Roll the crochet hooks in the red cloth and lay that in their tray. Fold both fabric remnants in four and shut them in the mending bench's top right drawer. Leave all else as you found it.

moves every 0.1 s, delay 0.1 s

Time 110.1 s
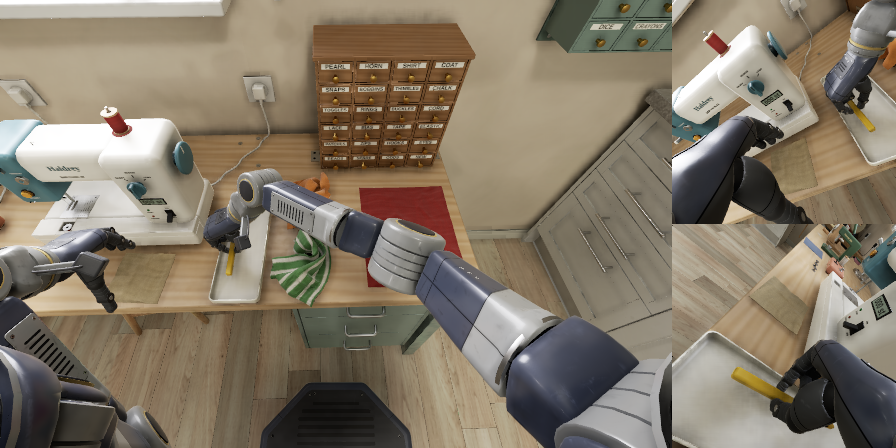C555 R434655344500600500400500499002t515535624i516558625m507545563r490542556l478541551e524594305 L403617309500600500517500402096t515512623i521394624m504394625r487393622l472396602e425628245 E500555

R512477498
R513476498
R513478498
R511483498
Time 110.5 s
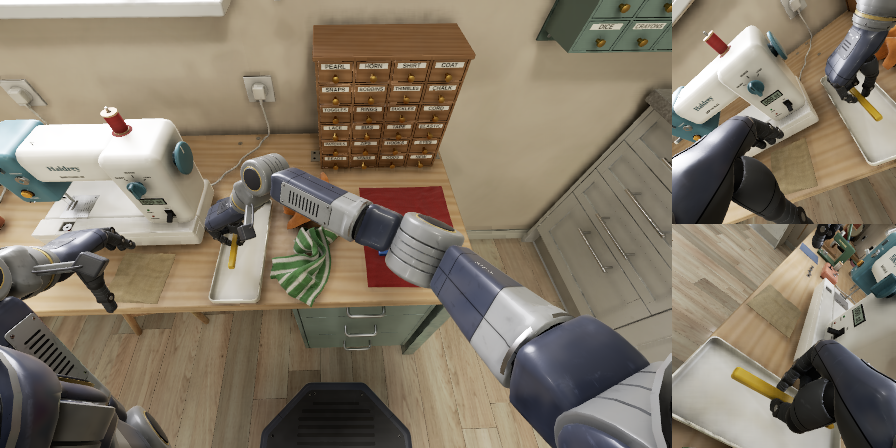C555 R438646343500600500400500499002t515535624i516558625m507545563r490543556l478542551e530594308 L403617309500600500517500402096t515512623i521394624m504394625r487393622l472396602e425628245 E500555

R508488498
R504493498
hold
hold
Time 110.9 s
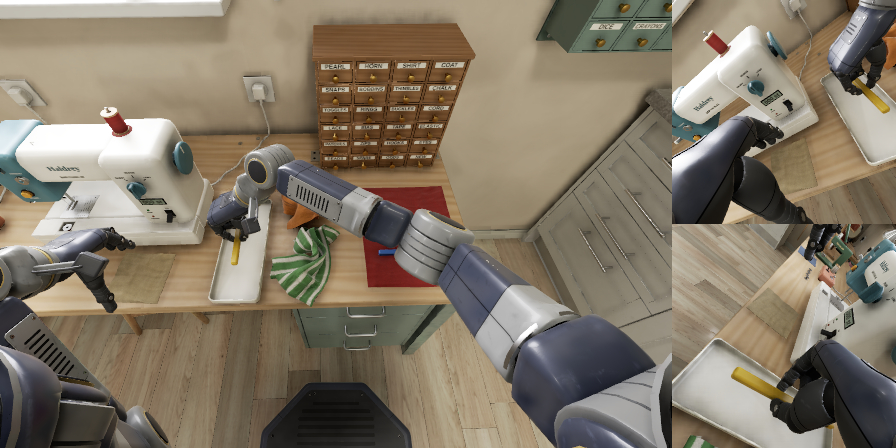C555 R441642343500600500400500499002t515535624i516558625m507545563r490543556l478542551e534594309 L403617309500600500517500402096t515512623i521394624m504394625r487393622l472396602e425628245 E500555

hold
R508497499500501500500e509500502
R517495498500504500500e519503502
R528494498500507500500
R536493497500509500500
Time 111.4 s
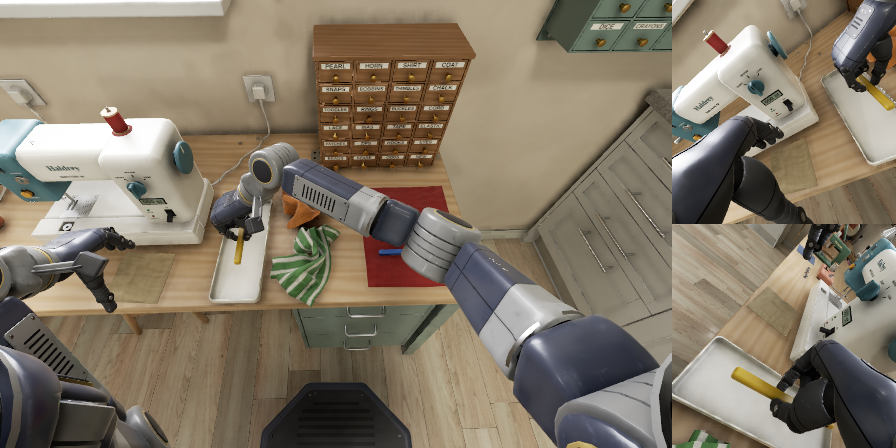C555 R444641343500600500400500502002t515535624i516558625m507545563r490543556l478542551e539595309 L403617309500600500517500402096t515512623i521394624m504394625r487393622l472396602e425628245 E500555

R542491497500511500500
R546491497500513500500
R547492497500513500500e540513486
R546493497500513500500e537512485
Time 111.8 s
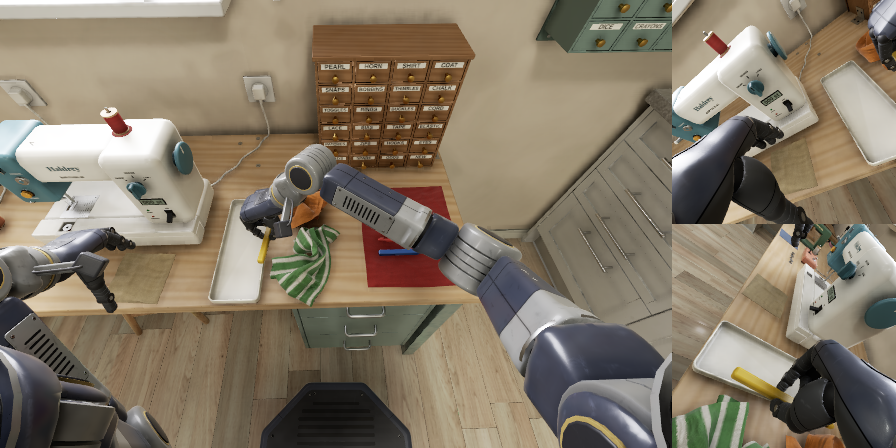C555 R461638342500600500402500518002t515535624i516558625m507545563r490543556l478542551e555602306 L403617309500600500517500402096t515512623i521394624m504394625r487393622l472396602e425628245 E500555

R544494498500513499500
R542495497500513499500
R541496497500513500500
R539497498499513500500
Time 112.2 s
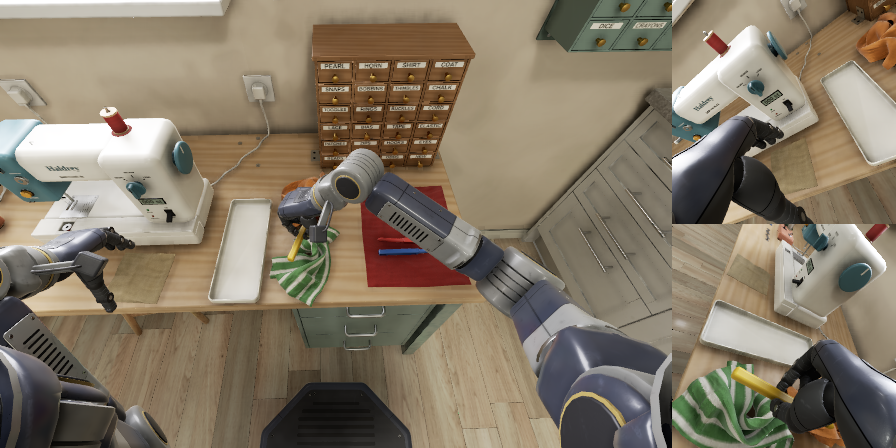C555 R480635341500600501407500537002t515535624i516558625m507545563r490543556l478542551e570607298 L403616309500600500518500402096t515512623i521394624m504394625r487393622l472396602e424628245 E500555

R537498498499513499500
R535499498500513499500e516508479
R533500498500514499500
R532500498500515499500
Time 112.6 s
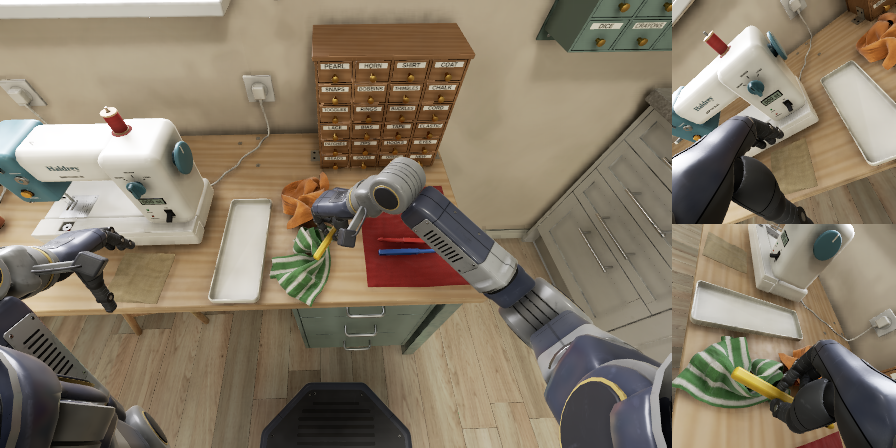C555 R496634341500600500417500555002t515535624i516558625m507545563r490543556l478542551e578612287 L403616309500600500517500402096t515512623i521394624m504394625r487393622l472396602e425628245 E500555

R532502498500515500500
R532503498500515500500
R531504498500515500500
R530506498500515499500
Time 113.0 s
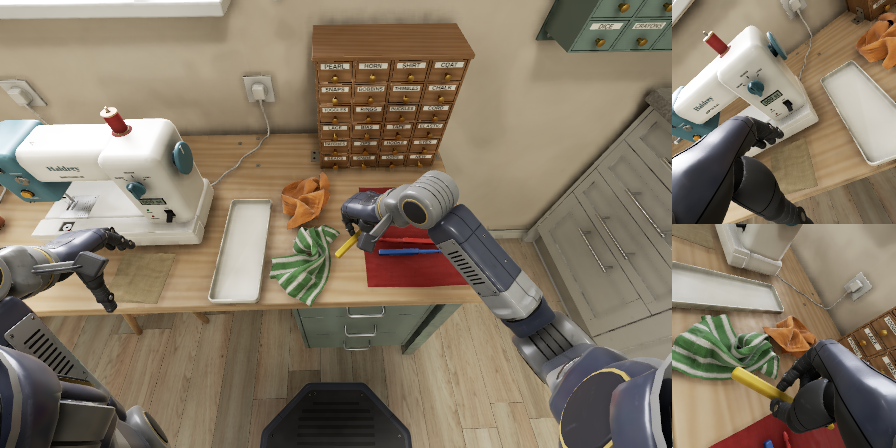C555 R510635340500600500431499573002t515535624i516558625m507545563r490543556l478542551e581618275 L403617309500600500517500402096t515512623i521394624m504394625r487393622l472396602e425628245 E500555

R529507499500515499500e499508477
R528507499500515500500e498508477
R526508498500515500500
R524509498500515499500
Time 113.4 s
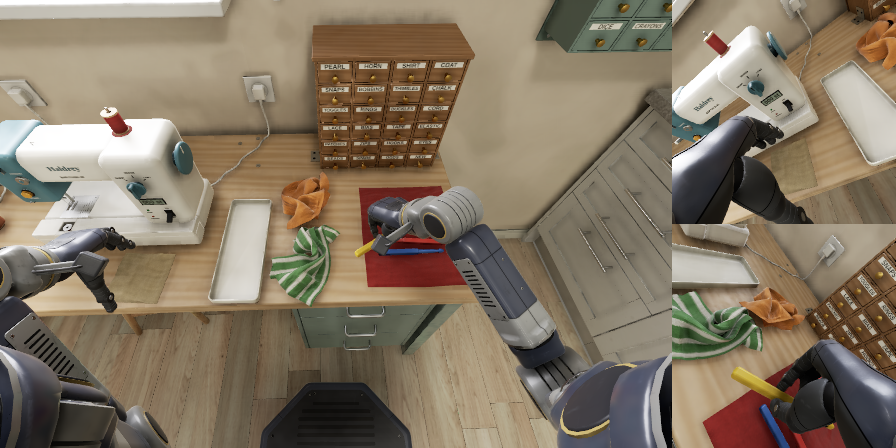C555 R523638340500600500450500587002t515535624i516558625m507545563r490543556l478542551e580622264 L403617309500600500517500402096t515512623i521394624m504394625r487393622l472396602e425628245 E500555

R523510498500515499500
R521510498500514500500
R518510499500515500500
R515511499500515500500
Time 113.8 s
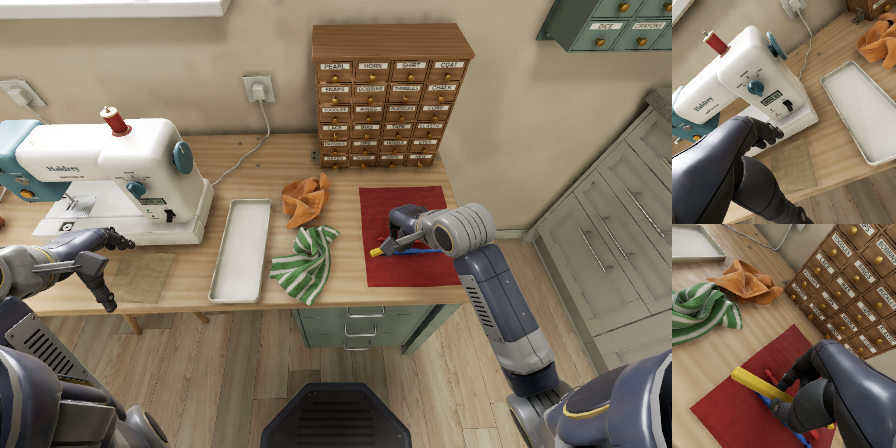C555 R533642340500600500470500596002t515535624i516558625m507545563r490543556l478542551e574627254 L403617309500600500517500402096t515512623i521394624m504394625r487393622l472396602e425628245 E500555

R512512499500513499500
R510513499500510499500
R508517499500508500500
R507519500500506500500
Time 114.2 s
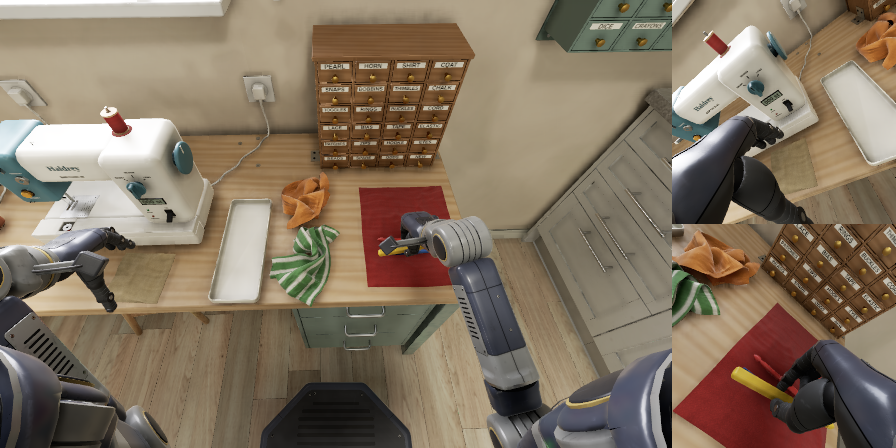C555 R539648340500600500490500599002t515535624i516558625m507545563r490543556l478542551e566629247 L403617309500600500517500402096t515512623i521394624m504394625r487393622l472396602e425628245 E500555

R506518500500504500500
R504517500500504500500
R502514500500503500500
R501510500500502499500
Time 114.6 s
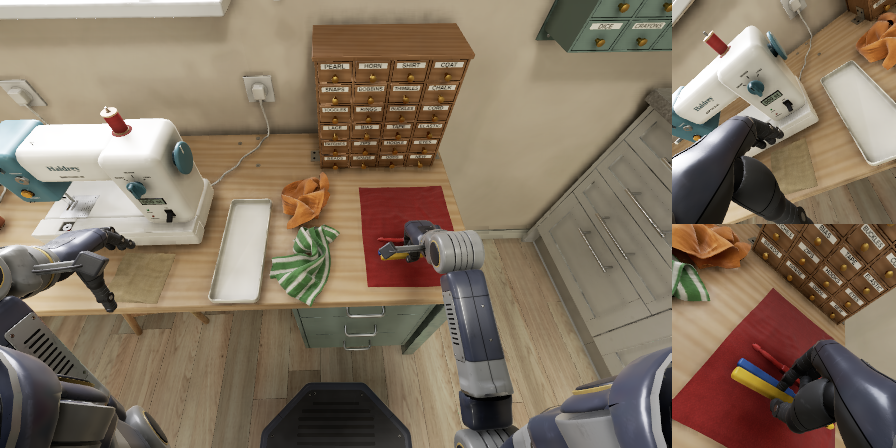C555 R541656340500600500497500600002t515535624i516558625m507545563r490543556l478542551e551631242 L403616309500600500517500402096t515512623i521394624m504394625r487393622l472396602e425628245 E500555

hold
R501501499
hold
hold
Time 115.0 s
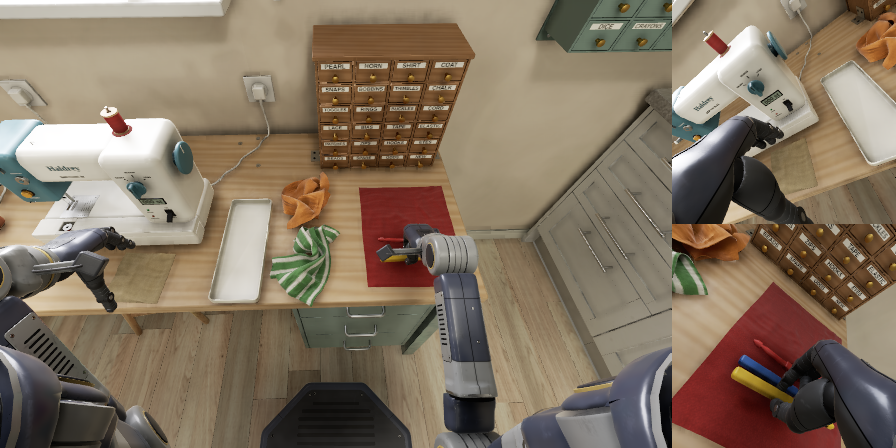C555 R541658341501600500499500600002t515535624i516558625m507545563r490543556l478542551e546630241 L403617309500600500517500402096t515512623i521394624m504394625r487393622l472396602e425628245 E500555

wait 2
R500500499
R501502498
R501504498500501501500
R500505498
